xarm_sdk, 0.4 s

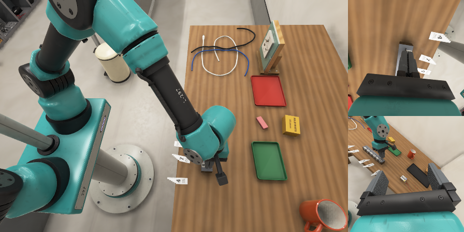R 410 -296 331, 87 44 -23, 49 -67 56, 94. L 617 -52 81, -1 -26 -96, -100 -1 1, 1. Camera 553 -189 659, -10 47 -88, 100 6 -7
right.set_servo_cartesian([410.0, -295.7, 331.3, 112.1, -52.8, 98.8])
right.set_gripper_position(850)
left.set_servo_cartesian([617.0, -51.9, 80.6, 179.6, -15.2, -89.5])
left.set_gripper_position(10)

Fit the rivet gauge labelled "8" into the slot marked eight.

left.set_servo_cartesian([617.0, -51.9, 69.9, 179.6, -15.2, -89.5])
left.set_gripper_position(4)
